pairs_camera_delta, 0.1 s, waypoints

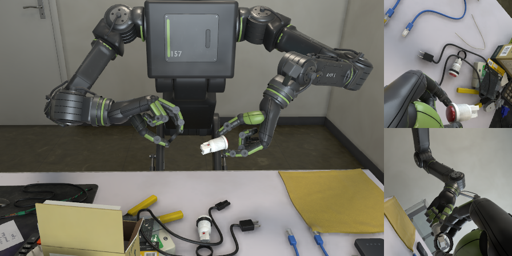R -45 14 735, 73 68 5, 69 -73 1, 26, tips 15 26 124, 24 67 125, 7 67 125, -10 42 56, -22 41 51. L 74 30 728, -94 31 15, -29 -95 15, 15, tips 17 -27 125, 15 -68 125, 7 -45 63, -10 -43 56, -22 -42 51. Camera 499, 1 -91 -42

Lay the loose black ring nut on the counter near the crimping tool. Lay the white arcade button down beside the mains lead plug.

R: position x=+9 y=+21 z=+18 rotation rx=+8.4 ry=+6.5 rz=+12.3 grip=-15 thumb thumb_x=+2 thumb_y=+19 thumb_z=-6 index index_x=-2 index_y=-9 index_z=-3 middle middle_x=-1 middle_y=-10 middle_z=-4 ring ring_x=+1 ring_y=-1 ring_z=+1 little little_x=+1 little_y=+0 little_z=+0 | L: position x=+27 y=+24 z=+13 rotation rx=-8.6 ry=-4.9 rz=-13.3 grip=-15 thumb thumb_x=+0 thumb_y=-18 thumb_z=-5 index index_x=+2 index_y=+18 index_z=-5 middle middle_x=+0 middle_y=+1 middle_z=+1 ring ring_x=+0 ring_y=+0 ring_z=+0 little little_x=+1 little_y=+0 little_z=+1
